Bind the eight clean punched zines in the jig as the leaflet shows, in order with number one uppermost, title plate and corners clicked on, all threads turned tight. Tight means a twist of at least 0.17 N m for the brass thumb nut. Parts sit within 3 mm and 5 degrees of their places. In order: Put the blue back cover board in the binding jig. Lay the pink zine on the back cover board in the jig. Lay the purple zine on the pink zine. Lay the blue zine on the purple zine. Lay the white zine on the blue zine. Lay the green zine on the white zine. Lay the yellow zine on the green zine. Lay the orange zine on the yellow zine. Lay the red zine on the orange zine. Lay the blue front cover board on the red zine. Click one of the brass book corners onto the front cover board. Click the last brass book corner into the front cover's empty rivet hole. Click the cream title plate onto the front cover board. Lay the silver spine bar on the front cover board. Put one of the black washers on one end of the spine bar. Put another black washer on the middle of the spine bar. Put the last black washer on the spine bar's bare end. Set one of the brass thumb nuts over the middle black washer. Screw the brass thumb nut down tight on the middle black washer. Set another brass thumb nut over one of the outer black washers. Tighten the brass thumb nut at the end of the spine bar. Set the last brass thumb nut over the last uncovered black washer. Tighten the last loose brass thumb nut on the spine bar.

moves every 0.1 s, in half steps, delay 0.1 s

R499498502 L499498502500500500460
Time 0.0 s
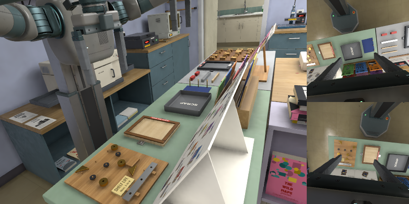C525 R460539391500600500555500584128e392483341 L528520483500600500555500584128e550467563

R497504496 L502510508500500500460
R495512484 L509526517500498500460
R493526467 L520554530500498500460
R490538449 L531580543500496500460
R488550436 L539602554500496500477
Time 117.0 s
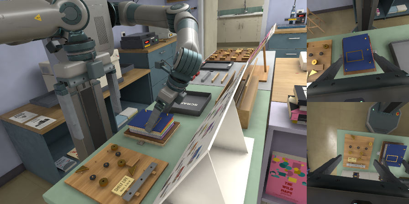C525 R455562361500600500555500584128e373495340 L490594409457587526550499586122e524508473

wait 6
L501496503500500500487
hold
hold
L498498503
hold
hold
hold
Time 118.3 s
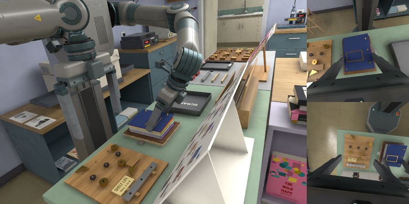C525 R455562361500600500555500584128e373495340 L490593409457587526550499586113e524508473

L501498503
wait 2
L500498504
L499498506
hold
L497498505
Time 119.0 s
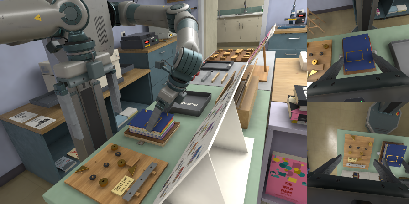C525 R455562361500600500555500584128e373495340 L490593409457587525550500586113e524508473

hold
L496498503
L497498501
hold
L500498500
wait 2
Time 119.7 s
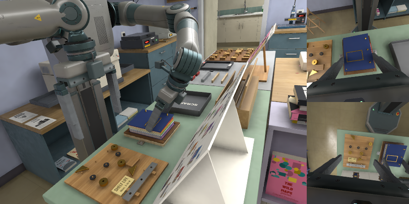C525 R455562361500600500555500584128e373495340 L490593408457587526550499586113e523508473

L500498504
hold
hold
hold
hold
L500498504500500500510
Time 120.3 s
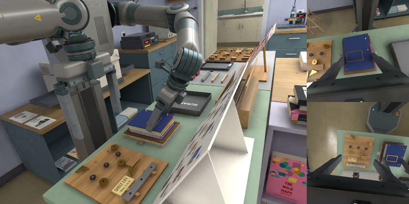C525 R455562361500600500555500584128e373495340 L490593409457587526550500586113e524508473

L498498503500500500508
hold
hold
hold
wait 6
R503508502500510500460 L500470504e501482498
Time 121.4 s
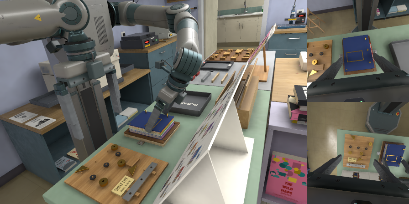C525 R455562361500600500555500584128e373495340 L490594409457587526550499586121e523508473

R509522500500524500460 L502444508e509462505
R517540498500542500460 L509432525497500496500e527442522
R524554498500558500460 L517440548495502493500
R527564497500566500460 L528452573491502488500
R530570496498572499464 L537458594490502485500
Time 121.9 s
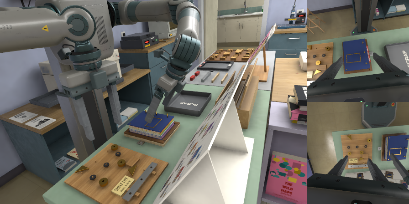C525 R458570360500600500576500565048e376498340 L492584414461589524551500586121e530497479

R529570498498572499500 L542460606489502483500
R530570496498574499500 L543460611489502483500
R528570495498572499500 L541462612488502480500e555428606
R528572495500574500500 L542460610487502482500e546428606
R529572493500572500500 L542460610488502480500
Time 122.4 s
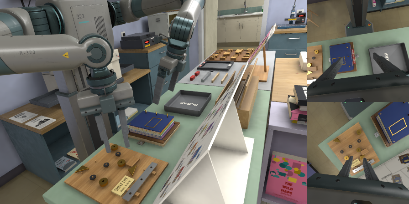C525 R464585358499600500598501520041e382505340 L501576435473595516552500586121e543483501

R528570495499572497500e537532504 L543462611489502483500
R525558496498562499500 L543462611489502483500
R520544497499548497500 L544462614490502481500
R512528500498530499500 L542460613490502481500
L543460611490504481500e512452621
